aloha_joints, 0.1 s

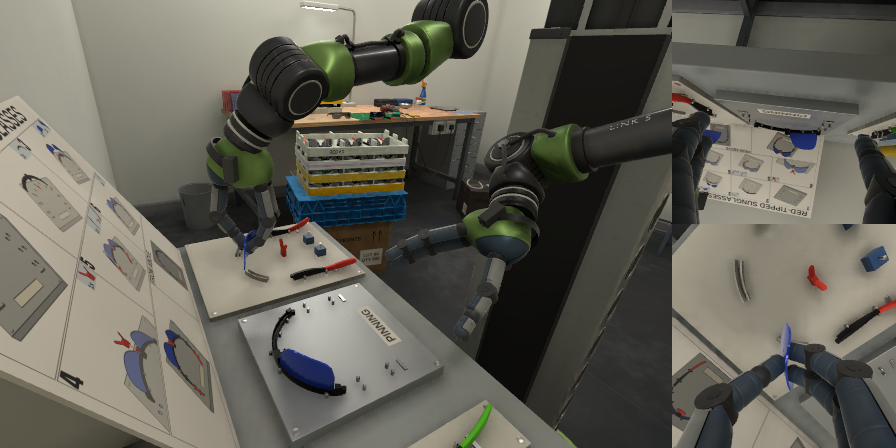R joints -2 -13 95 -31 -56 -122, 417 -250 64, 0 4 -100, -73 68 2, 0, tips 0 -7 145, 12 8 146, -12 7 147. L joints -89 -12 75 -52 -98 15, 277 -22 51, 77 -28 -57, 29 95 -6, 126, tips 0 75 145, 12 -74 147, -12 -74 147. Torso joints 793. Base. Camera 614 184 313, -59 -69 -43, -77 63 4
[-1.561, -0.204, 1.301, -0.915, -1.705, 0.269, 1.00, 0.000, 0.075, 0.145, 0.012, -0.074, 0.147, -0.012, -0.074, 0.147, -0.039, -0.233, 1.666, -0.543, -0.978, -2.134, 0.00, 0.000, -0.007, 0.145, 0.012, 0.008, 0.146, -0.012, 0.007, 0.147, 0.793, 0.000, 0.000, 0.000]

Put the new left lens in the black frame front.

[-1.561, -0.204, 1.301, -0.915, -1.705, 0.269, 1.00, 0.000, 0.075, 0.145, 0.012, -0.074, 0.147, -0.012, -0.074, 0.147, -0.234, -0.165, 1.609, -0.593, -1.085, -1.949, 0.00, 0.000, 0.008, 0.138, 0.012, -0.003, 0.142, -0.012, -0.005, 0.141, 0.793, 0.000, 0.000, 0.000]
